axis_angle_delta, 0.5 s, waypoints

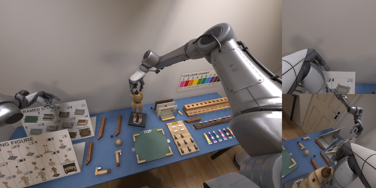R 670 -113 338, 0 0 -100, -28 96 0, 25, tips 14 22 134, 17 80 135, 7 47 80, -11 44 71. L 672 377 341, 15 -56 -82, -96 -28 2, 34, tips 13 -16 134, 17 -86 136, 7 -47 80, -11 -43 71. Base. Head -13 42. Camera 139 -18 804, 72 -17 -67, -23 -97 0

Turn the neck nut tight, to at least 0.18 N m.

right position: -0.1 0.1 0.0; rotation: -0.08 -0.04 1.00 2.1; gripper: 2.5; thumb: 0.0 0.0 0.0; index: 0.0 0.0 0.0; middle: 0.0 0.0 0.0; ring: 0.0 0.0 0.1
left position: -0.1 0.0 0.0; thumb: 0.0 0.1 0.0; index: 0.1 0.0 0.0; middle: 0.0 0.0 0.0; ring: 0.0 0.0 0.0
base: 0.0 0.0 0.0
head: 0.1 0.0
